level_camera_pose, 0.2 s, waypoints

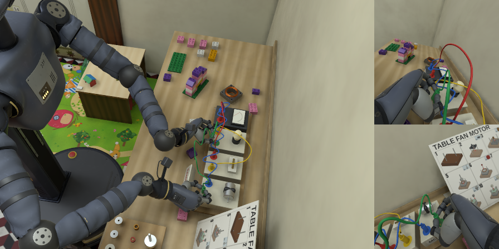R 96 1013 467, 62 57 53, 66 -1 -75, 2, tips 18 34 106, 18 58 108, 7 45 62, -10 42 55, -22 42 50. L 137 1015 683, 81 58 -7, -10 2 -99, 2, tips 18 -34 106, 18 -57 108, 6 -45 63, -10 -43 56, -22 -42 50. Base. Camera 1104, 3 81 59, 100 -4 0
R524753367562557553566499425002t500500500i500500500m500500500r500500500l500500500 L534754421581558493490502401002t500500500i500500500m500500500r500500500l500500500 B500500500

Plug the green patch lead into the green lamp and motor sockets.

R527754366562557553566499425000t501511493i502489493m500500499l500500501 L538754420581559492489502401000t502479487i504519487l500500501
